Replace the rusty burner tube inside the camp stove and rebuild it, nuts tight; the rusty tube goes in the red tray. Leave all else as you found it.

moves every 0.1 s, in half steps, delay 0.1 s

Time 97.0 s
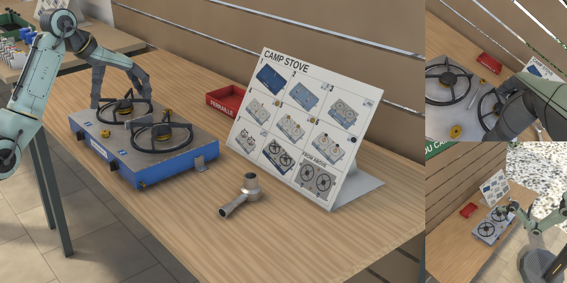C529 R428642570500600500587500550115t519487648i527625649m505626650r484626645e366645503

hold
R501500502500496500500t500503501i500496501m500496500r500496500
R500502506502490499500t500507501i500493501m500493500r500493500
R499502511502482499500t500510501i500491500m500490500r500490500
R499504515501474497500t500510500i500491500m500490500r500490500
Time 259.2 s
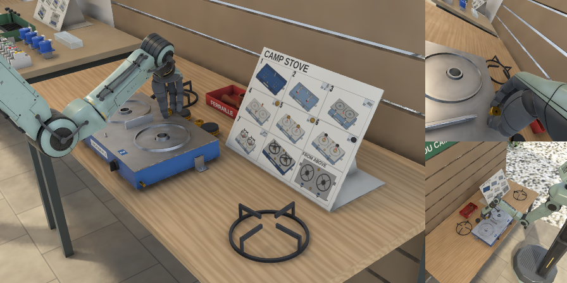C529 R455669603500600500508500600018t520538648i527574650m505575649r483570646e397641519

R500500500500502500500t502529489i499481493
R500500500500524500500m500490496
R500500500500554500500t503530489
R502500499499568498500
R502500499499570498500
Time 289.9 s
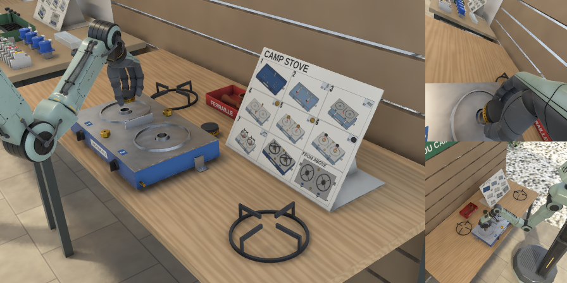C529 R422660614500600500517500599050t520522648i528591650m505590650r484584646e382645520

R489522497
R494522500
R498522501
R500520500
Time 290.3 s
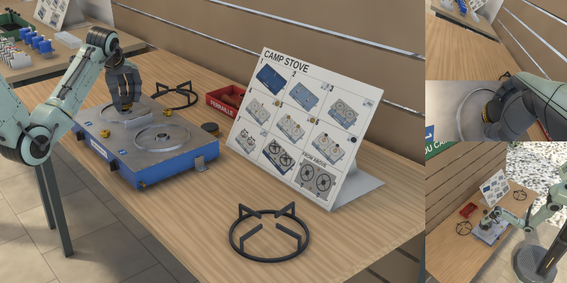C529 R420666614500600500517500599050t520522648i528591650m505590650r484584646e380646518

R499512498
hold
R500498500
hold
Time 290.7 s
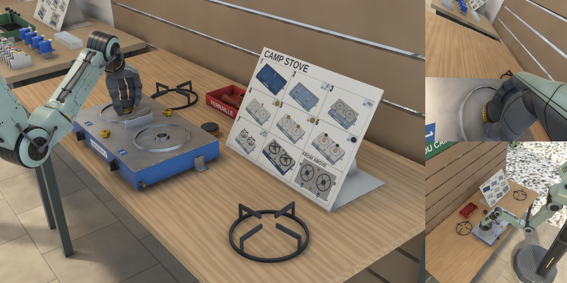C529 R420668614500600500517500599050t520522648i528590650m505590650r484584646e379646517

R500500500t501518497i499488498m500494498
R500504500t500506499i500496499m500498499
R500508500t500499500i500501500m500501500
Rr500501500
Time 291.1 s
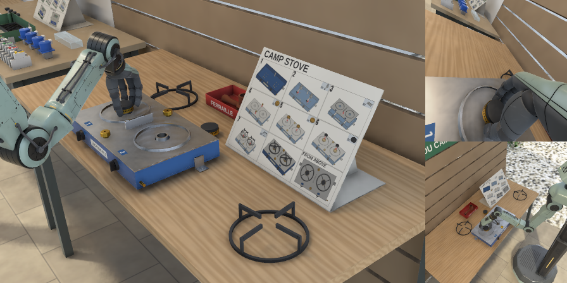C529 R420668614500600500517500599052t519520648i528591650m505590650r484584646e379646517

Ri500501500m500501500r500502500
Rt501500500m500501500r500502500
R500500500t500499500i500502500m500502500r500503500
R500482500t500495500i500506500m500506500r500507500
R504462499t500491500i499508500m500509500r500513500
R518452496500498500500t500491500i499508500m500509500r500515500
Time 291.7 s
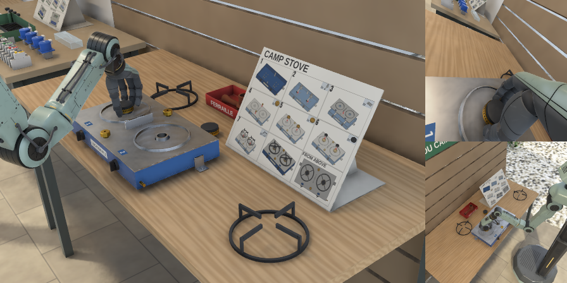C529 R420666614500600500517500599061t520516649i528597650m505596650r484591646e380646518

R533454491500496500500t500495500
R561468486500492500500i500502500
R584486481500490500500
R594498477500490500500
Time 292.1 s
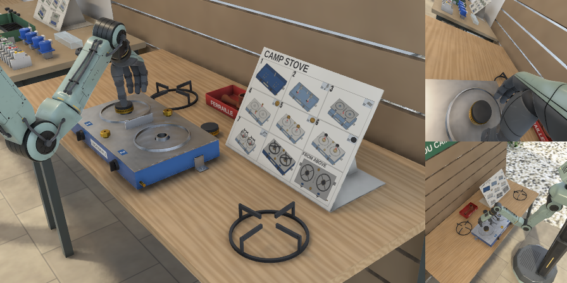C529 R431657612500600500513500599075t519509649i527603650m505603650r484603646e388643522

R596502477498490501500
R596504477498490501500
R596506477500488500500
R596508477502488499500
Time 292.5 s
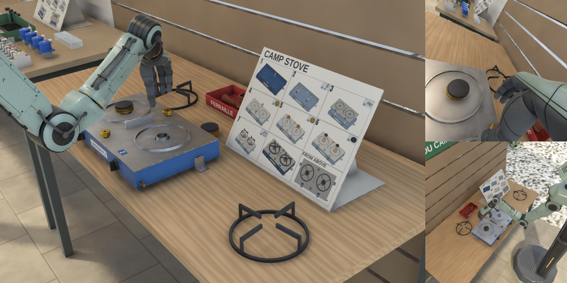C529 R452658606499600500504500600075t519509649i527603650m505603650r484604646e401637524

R596512477501490497500
R594518477499490498500
R590524479500490500500
R578536482499492498500
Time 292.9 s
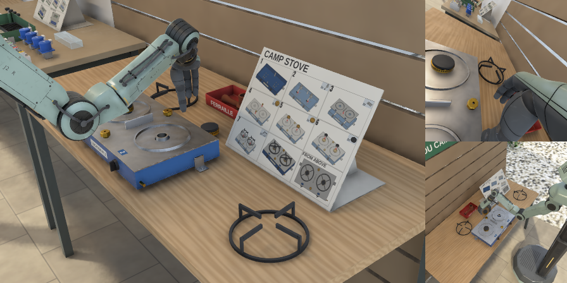C529 R473662601499600500495500600075t519509649i527603650m505603650r484604646e415629525

R563546486499494498500
R539544489
R517534494501498497500
R504518499
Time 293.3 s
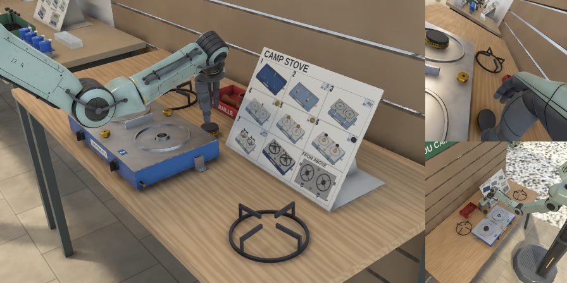C529 R485671598499600500491500600075t519509649i527603650m505603650r484604646e421625525

hold
hold
R500500500
R500502500
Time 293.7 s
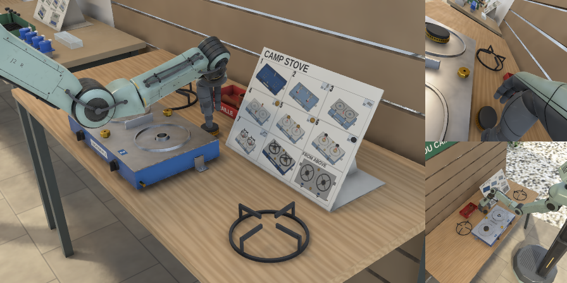C529 R485672598500600500490500600075t519509649i527603650m505603650r484604646e420625524

R501516502
R501530502t500503500i500498500m500498500r500499500
R501536502t500506500i500495500m500495500r500495500
R500538500t500509500i500492500m500491500r500492500
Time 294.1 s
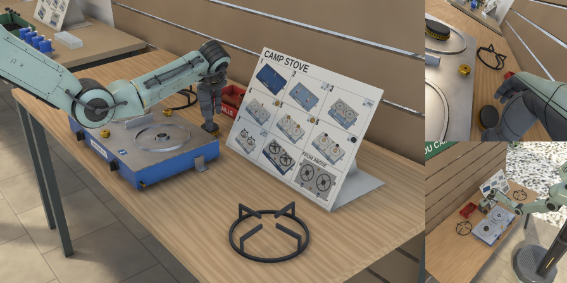C529 R486677599500600500491500600072t520511649i527602650m505602650r484603646e420625524

R500536500t500511500i500490500m500490500r500490500
R497530499t500511500i500489500m500489500r500489500
R500516500t500510500i500489500m500490500r500489500
R500506500t500501500i500498500m500499500r500494500
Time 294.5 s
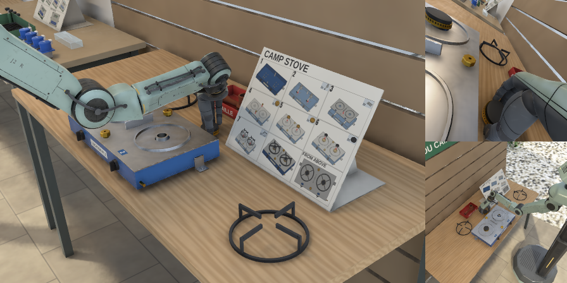C529 R485684599500600500490500600052t520520649i527591650m505591650r484590646e420626524

Rt501511498i499494498m501498498
Rt501521496i499490498m501496498
Rt501524495i500488498m500494498
Rt501524495i500485497m500491498
